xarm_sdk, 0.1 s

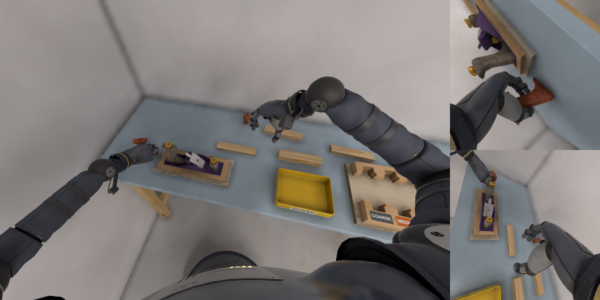R 480 -200 238, 0 0 -100, 82 57 0, 62, tips 15 8 125, 24 85 125, 6 86 125, -10 40 66, -21 39 59. L 623 252 59, 90 14 -42, -1 96 29, 32, tips 14 -22 125, 24 -69 125, 6 -69 125, -10 -43 56, -22 -42 51. Base. Head -9 55. Camera 122 -12 679, 57 -9 -82, -16 -99 0
right.set_servo_cartesian([480.2, -200.1, 238.1, 179.8, -0.2, 124.8])
right.set_gripper_position(551)
right.move_thumb(14.8, 8.3, 124.5)
right.move_index(24.2, 85.3, 125.4)
right.move_middle(6.2, 85.7, 125.1)
right.move_ring(-10.0, 40.3, 65.8)
right.move_little(-21.3, 38.9, 59.3)
left.set_servo_cartesian([623.0, 252.1, 58.8, 145.5, 59.3, 150.3])
left.set_gripper_position(281)
left.move_thumb(14.4, -21.9, 124.6)
left.move_index(23.9, -68.8, 125.2)
left.move_middle(5.5, -68.6, 125.3)
left.move_ring(-10.2, -42.7, 55.8)
left.move_little(-21.9, -41.5, 51.1)
base.move(0.0, 0.0, 0.0)
head.move(-9.3, 54.6)

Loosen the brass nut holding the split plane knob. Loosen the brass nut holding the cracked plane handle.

right.set_gripper_position(550)
right.move_thumb(14.8, 8.4, 124.5)
right.move_index(24.1, 85.3, 125.3)
right.move_middle(6.2, 85.6, 125.7)
right.move_little(-21.0, 39.0, 59.4)
left.set_servo_cartesian([623.2, 251.8, 59.1, 145.5, 59.3, 150.3])
left.set_gripper_position(329)
left.move_thumb(14.4, -19.7, 124.5)
left.move_index(23.8, -71.2, 125.2)
left.move_middle(5.5, -71.8, 125.3)
left.move_ring(-10.2, -40.7, 61.8)
left.move_little(-20.9, -39.5, 56.0)
